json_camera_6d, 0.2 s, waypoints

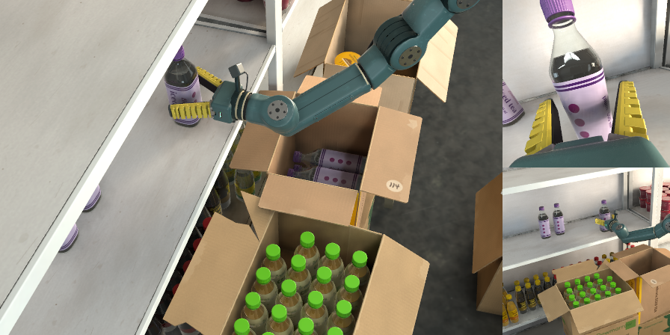R -155 -169 1403, -93 -25 27, 36 -75 56, 92. Base. Camera 2057, -5 -62 -79
{"arm": {"position": [-0.155, -0.169, 1.403], "rotation": [-0.060, -0.618, -0.784, 0.357, -0.747, 0.561], "gripper": 0.092}, "base": [0.000, 0.000, 0.000]}

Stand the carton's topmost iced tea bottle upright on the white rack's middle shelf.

{"arm": {"position": [-0.132, -0.164, 1.396], "rotation": [-0.114, -0.633, -0.765, 0.357, -0.745, 0.564], "gripper": 0.092}, "base": [0.000, 0.000, 0.000]}
